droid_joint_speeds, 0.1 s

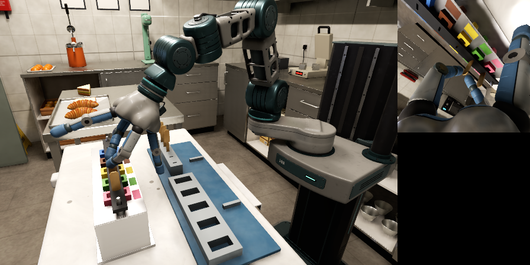R joints 54 -70 20 92 17 33 -80, 700 -67 1030, 58 -8 -81, 13 99 0, 12, tips 0 -15 157, 121 0 140, 0 16 157, -119 0 143. Torso joints 570. Base. Camera 776 420 1297, -48 -77 -41, -85 53 0

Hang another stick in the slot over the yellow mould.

[0.40, -0.22, -0.49, 0.51, -0.13, -0.04, -0.06, 0.92, 0.000, 0.000, 0.000, 0.000, 0.000, 0.000, 0.000, 0.000, 0.000, 0.000, 0.000, 0.000, 0.000, 0.000, 0.000, 0.00]
